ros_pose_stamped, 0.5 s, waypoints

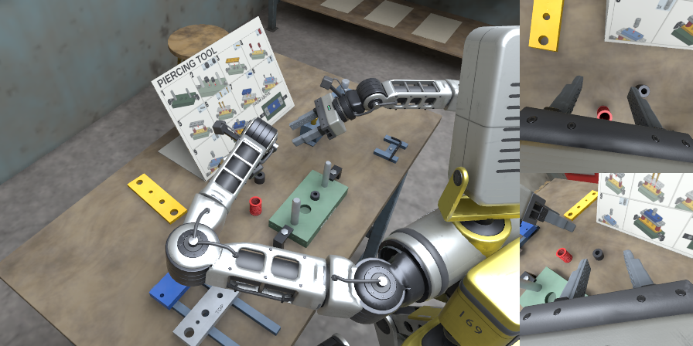R 516 46 136, 38 75 -55, 89 -45 0, 53. L 498 240 104, 43 9 -90, 21 -98 0, 69. Base. Camera -149 555 879, 58 -35 -73, -51 -86 0
right_pose: {position: {x: 0.5160, y: 0.0460, z: 0.1364}, orientation: {x: -0.749, y: -0.460, z: -0.406, w: 0.250}}
right_gripper: {position: 0.0525}
left_pose: {position: {x: 0.4976, y: 0.2399, z: 0.1042}, orientation: {x: -0.969, y: -0.104, z: -0.224, w: 0.022}}
left_gripper: {position: 0.0694}
base: {forward: 0.0000, left: 0.0000, turn_left: 0.000}

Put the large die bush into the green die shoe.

right_pose: {position: {x: 0.5274, y: 0.1457, z: 0.0620}, orientation: {x: -0.724, y: -0.490, z: -0.401, w: 0.272}}
left_pose: {position: {x: 0.5860, y: 0.3750, z: 0.0745}, orientation: {x: -0.985, y: -0.127, z: -0.114, w: 0.014}}
left_gripper: {position: 0.0765}
base: {forward: -0.0002, left: 0.0000, turn_left: 0.000}
